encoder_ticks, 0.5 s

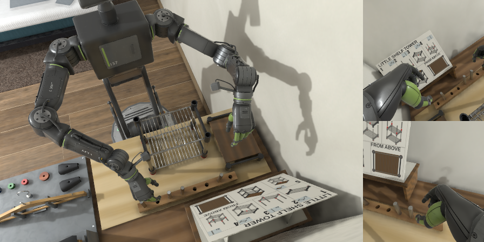R joints 90 28 -106 74 66 -34 85, 665 -71 187, 8 49 -87, 98 -18 -1, 22, tips 15 21 125, 15 72 126, 6 43 75, -10 40 66, -22 39 60. L joints 75 39 -38 76 67 -79 13, 638 246 383, 10 -23 -97, -96 24 -16, 31, tips 15 -15 125, 15 -79 126, 6 -43 74, -10 -40 66, -21 -38 59. Torso joints 458. Base. Camera 916 -64 1208, -44 18 -88, 40 92 -1
3070,2365,839,2893,2793,1660,3010,22,15,21,125,15,72,126,6,43,75,-10,40,66,-22,39,60,2906,2492,1610,2918,2807,1146,2195,31,15,-15,125,15,-79,126,6,-43,74,-10,-40,66,-21,-38,59,458,0,0,2048

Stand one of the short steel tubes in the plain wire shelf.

3027,2314,835,2813,2812,1718,2968,22,14,22,125,15,73,126,6,43,75,-10,40,66,-21,39,60,2904,2493,1611,2920,2807,1147,2195,31,15,-16,125,15,-79,126,6,-43,74,-10,-40,66,-21,-38,59,459,0,0,2048
